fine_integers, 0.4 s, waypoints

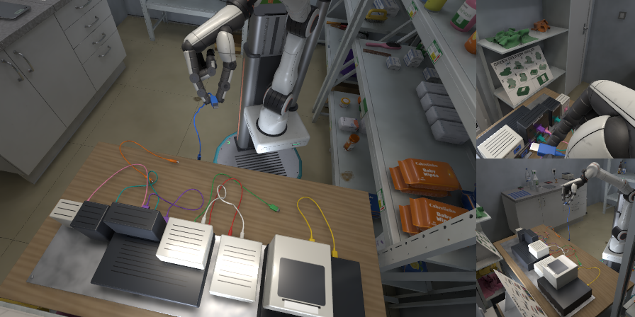R 410 -368 426, 54 -3 -84, -7 -100 -1, 1, tips 20 49 176, 23 81 178, 9 64 89, -14 61 79, -31 59 72. Base. Camera 854 -434 810, -54 18 -82, 24 97 5
40989,-36841,42602,29977,-999,8883,133,2023,4949,17585,2344,8051,17827,926,6373,8912,-1428,6090,7946,-3115,5913,7223,0,0,0

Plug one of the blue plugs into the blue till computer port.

41664,-35911,44754,30082,-542,9045,0,2424,6748,16985,2614,6185,17122,919,6372,8897,-1482,6072,7982,-3056,5907,7229,-1,-13,0
